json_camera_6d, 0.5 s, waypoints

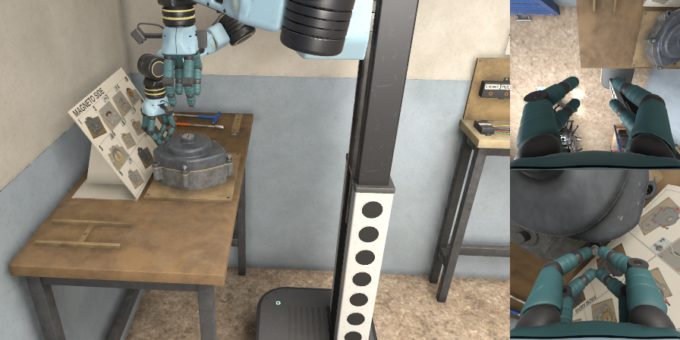R -291 -99 1372, 0 88 47, -78 29 -55, 6, tips 18 -11 131, 19 11 132, -19 7 131, -19 -5 131. L -139 -151 886, 0 88 48, 6 -48 87, 44, tips 19 31 131, 19 -30 131, -19 -31 131, -19 30 131. Base. Camera 1520, 0 -88 -47
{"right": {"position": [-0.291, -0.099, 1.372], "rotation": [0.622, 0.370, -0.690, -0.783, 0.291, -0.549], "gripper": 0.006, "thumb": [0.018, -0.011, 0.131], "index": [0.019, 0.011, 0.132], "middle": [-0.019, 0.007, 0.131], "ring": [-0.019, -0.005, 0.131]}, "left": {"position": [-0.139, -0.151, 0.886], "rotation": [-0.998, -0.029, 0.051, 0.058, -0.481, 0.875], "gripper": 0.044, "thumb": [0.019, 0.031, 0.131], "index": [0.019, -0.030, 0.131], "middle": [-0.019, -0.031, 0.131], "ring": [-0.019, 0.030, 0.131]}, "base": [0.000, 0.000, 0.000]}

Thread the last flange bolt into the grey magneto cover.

{"right": {"position": [-0.291, -0.093, 1.376], "rotation": [0.621, 0.370, -0.690, -0.783, 0.291, -0.549], "gripper": 0.000, "thumb": [0.018, -0.006, 0.129], "index": [0.019, 0.001, 0.128], "middle": [-0.019, 0.000, 0.128], "ring": [-0.019, 0.002, 0.127]}, "left": {"position": [-0.139, -0.151, 0.886], "rotation": [-0.998, -0.029, 0.050, 0.058, -0.480, 0.875], "gripper": 0.045, "thumb": [0.019, 0.031, 0.131], "index": [0.019, -0.030, 0.131], "middle": [-0.019, -0.031, 0.131], "ring": [-0.019, 0.030, 0.131]}, "base": [0.000, 0.000, 0.000]}
